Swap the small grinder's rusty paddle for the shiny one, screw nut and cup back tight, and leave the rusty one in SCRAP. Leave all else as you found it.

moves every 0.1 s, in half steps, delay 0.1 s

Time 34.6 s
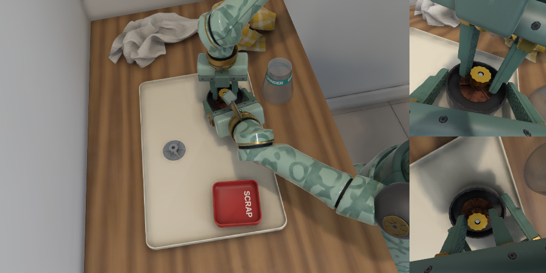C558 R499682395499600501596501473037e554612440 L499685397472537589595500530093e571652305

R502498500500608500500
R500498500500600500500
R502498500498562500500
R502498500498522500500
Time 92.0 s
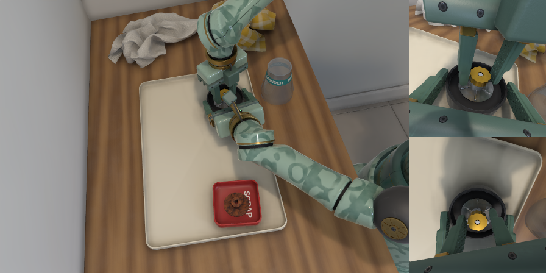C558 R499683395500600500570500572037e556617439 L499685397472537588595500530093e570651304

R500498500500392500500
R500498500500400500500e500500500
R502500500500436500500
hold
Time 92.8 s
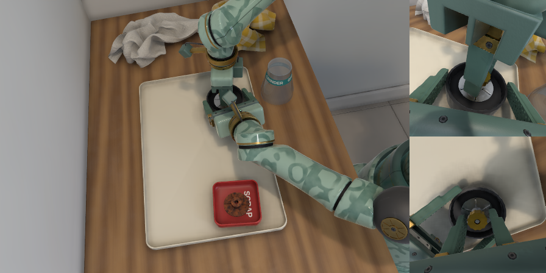C558 R499683395500600500508500600037e556618439 L499685397472537588595500530093e570651304

hold
hold
R500500500500524502500
R500500500500568502500
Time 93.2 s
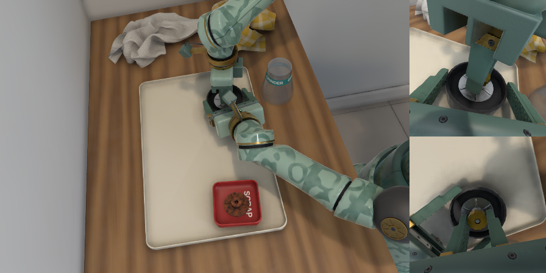C558 R499683395500600500515500599028e556618439 L499685397472537589595500530093e570651304

R500500500500596500500
R500500500500606500500
R500500500500608500500
R500500500500608500500
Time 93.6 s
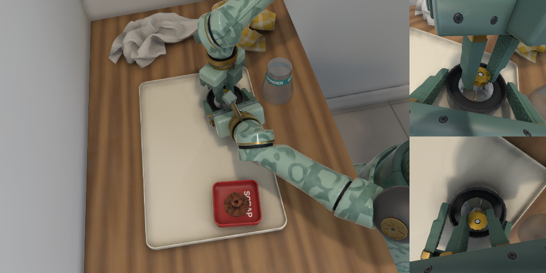C558 R499683395500600500579500561028e555617439 L499685397472537588595500530093e570651304

R500500502500608502500e496488503
R500500502500606502500
R500500502500606500500
R500500500500606500500
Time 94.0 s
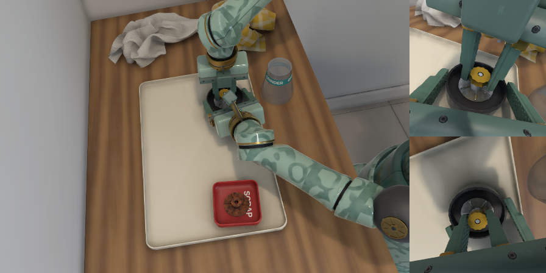C558 R499683395500600500599500485028e555615439 L499685397472537588595500530093e570651304

R500500500500608502500
R502500500500608502500
R502500500500606500500e496488503
R502500500500606500500
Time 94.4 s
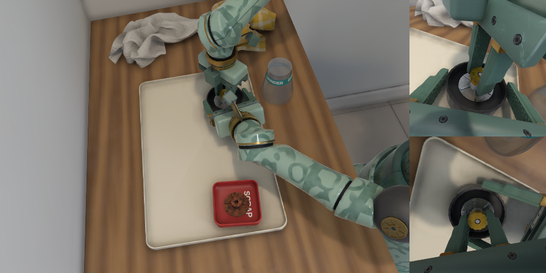C558 R498683395500600500557500418028e554613439 L499685397472537589595500530093e570651304

R502500500500594500500
R502500500500570502500
R502498500500552502500
R502498500500546500500
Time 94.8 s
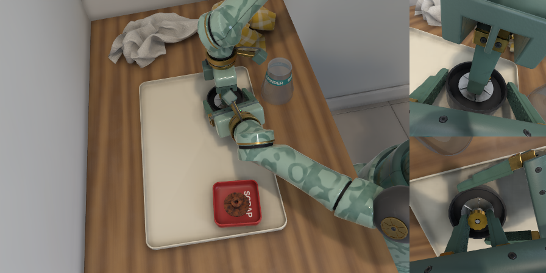C558 R499683395499600500505500400028e554612440 L499685397473537589595500530093e570651304

R502498500500536500500
R500498500500518500500
hold
hold
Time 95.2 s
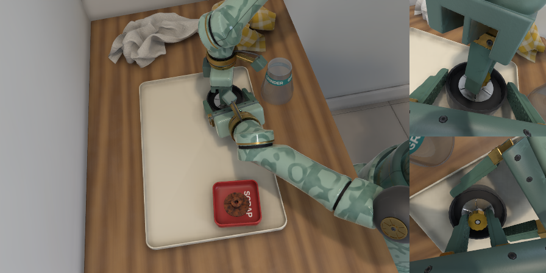C558 R499683395499600500488500401027e554612440 L499685397472537589595500530093e570651304

hold
R502498500500512500500
R502498500500524500500
R500498500500530500500
R500498500500528500500
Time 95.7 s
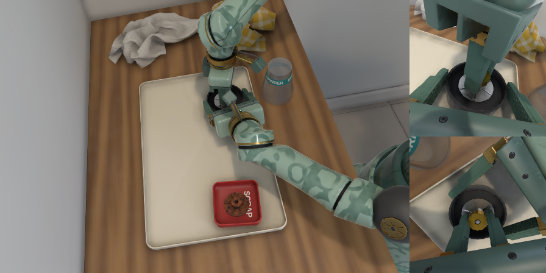C558 R499683395499600500478500402027e554611440 L499685397473537589596500529093e570651304

R500498500500518500500
hold
R502498500500504502500
hold
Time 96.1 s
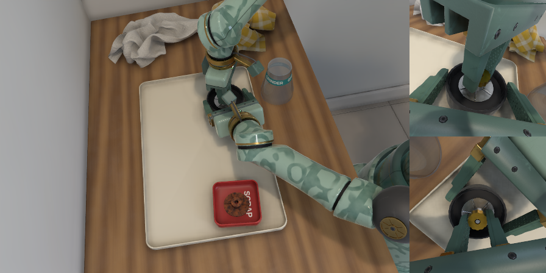C558 R499683395499600500469500405027e554611440 L499685397473537589596500529093e570651304

hold
R500500500500502500515
hold
hold
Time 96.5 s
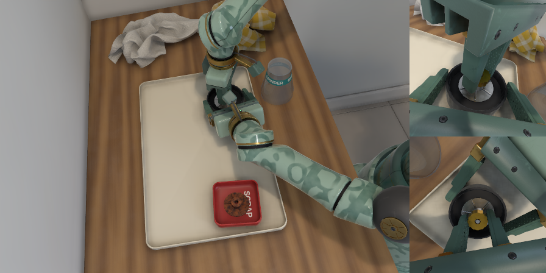C558 R498683395499600500468500405042e554611440 L499685397472537589595500530093e570651304

R502498500500502500500
R502496500
R500486500
R502474500500498500500
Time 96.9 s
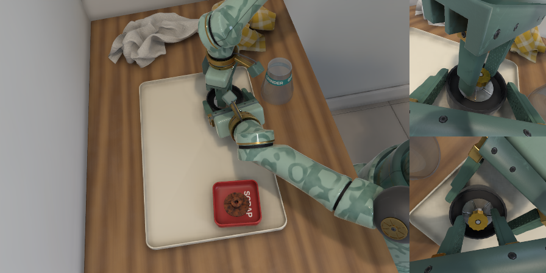C558 R499683395499600500467500406042e554611440 L499685397472537588595500530093e570651304

R504458501500490500500
R511448502500478500500
R519450504500454500500
R530460506502432500538
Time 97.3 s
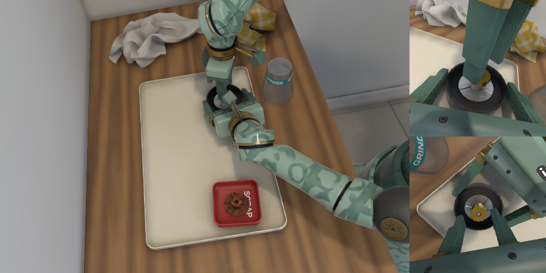C558 R500673395499600500480500402042e554606445 L499685397472537588595500530093e570651304

R535466509502418500500
R539470508500412498500
R539470508500412498500
R539470508502412498500
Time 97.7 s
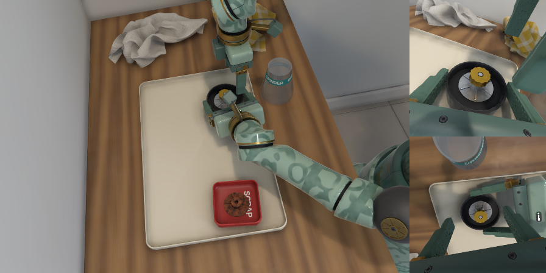C558 R508666397499600500541500409080e556605452 L499685397472537588595500530093e570651304

R539474508502412498500
R541482510500410498500
R545490511500410500500
R545494511500412500500
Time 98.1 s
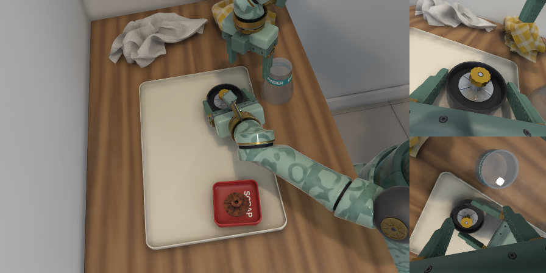C558 R516661399499600500589501455080e560605459 L499685397472537588595500530093e570651304

R547498509502412498500
R547500509502412498500
R545500511500412500500
R543498511500418500500
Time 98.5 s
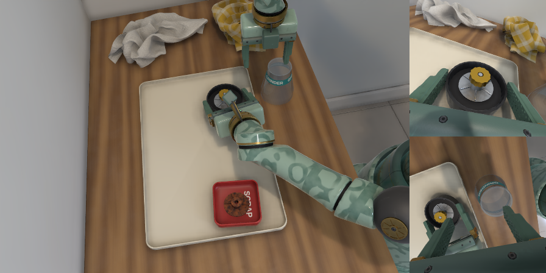C558 R526661401499600500598500520080e564608464 L499685397472537588595500530093e570651304

R535498509500436500500
R523500503500456498500
R513500501502478498500
R504500501502494500500
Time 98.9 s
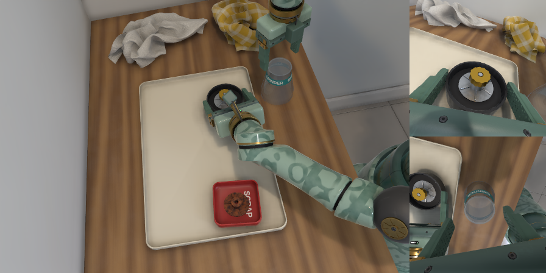C558 R533661403500600500580500560080e567610467 L499685397472537588595500530093e570651304

hold
hold
hold
R502504498
R502510498
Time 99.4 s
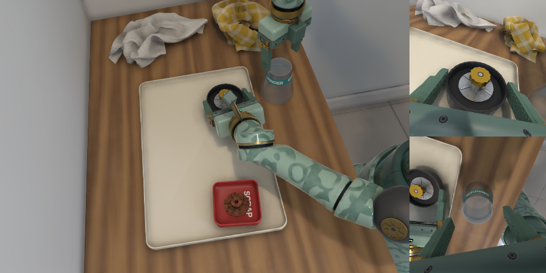C558 R533662403500600501580500560080e567610467 L499685397472537588595500530093e570651304

R502522500
R502530502
R502534502
R502532500
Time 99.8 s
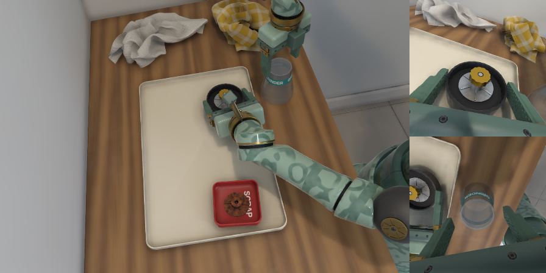C558 R533668403500600501580500560080e568614466 L499685397472537588595500530093e570651304

R502526500
R502516500
hold
hold
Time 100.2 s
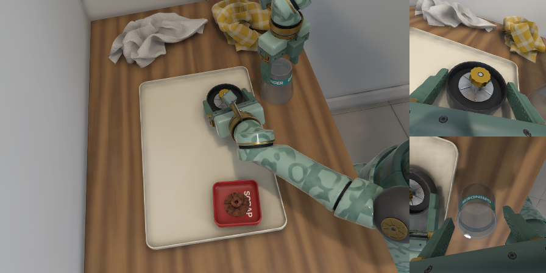C558 R533672403500600501580500560080e569616466 L499685397472537588595500530093e570651304

R500498500
R500498500500500500460
R500498500500500500460
R500500500500500500460
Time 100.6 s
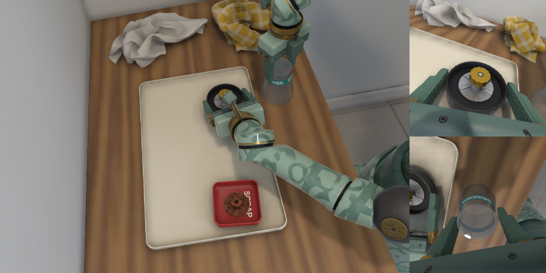C558 R533672403500600501580500560057e569616466 L499685397472537588595500530093e570651304

R502500500500500500490
R502500500500500500490
R502500500498500500490
hold
hold
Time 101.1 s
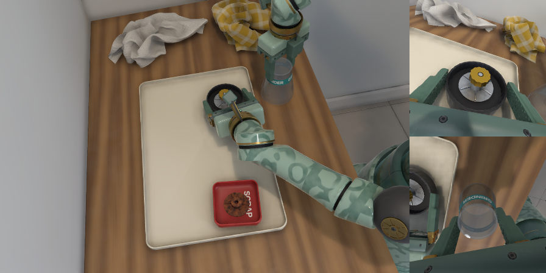C558 R533672403500600501580500560057e569616466 L499685397472537588595500530093e570651304

R502500500500500500500
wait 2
R500486500
R498472498500496500500
R491458498500478500500
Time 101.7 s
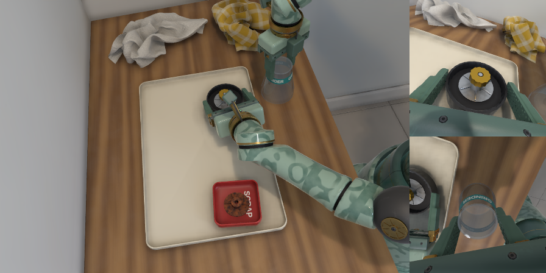C558 R533669403500600500579500561057e568614466 L499685397472537588595500530093e570651304

R483448495500456500500
R472448494500434500500
R465454491500418500500
R459462490500410500500e482502471
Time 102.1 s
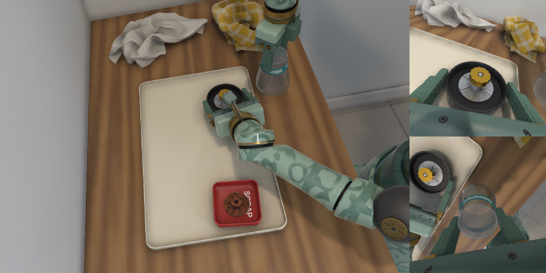C558 R527659402500600500543500590057e564610464 L499685397472537588595500530093e570651304

R455468489500408500500
R449478488500406500500
R440488486500406502500
R436496485500406502500
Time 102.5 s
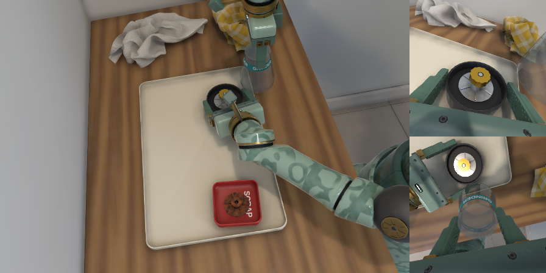C558 R516654399500600501474499597057e560612455 L499685397472537588595500530093e570651304

R436500485500408502500
R439504484500410500500
R444508487500416502500e487524439
R461520492500434502500
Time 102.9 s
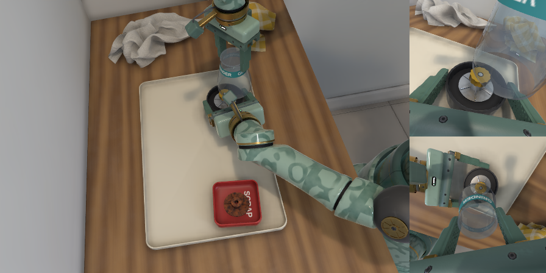C558 R502654396500600501419500559057e556616441 L499685397472537588595500530093e570651304

R478532494500452502500
R489530498500470502500
R496522499500482502500
R500512500
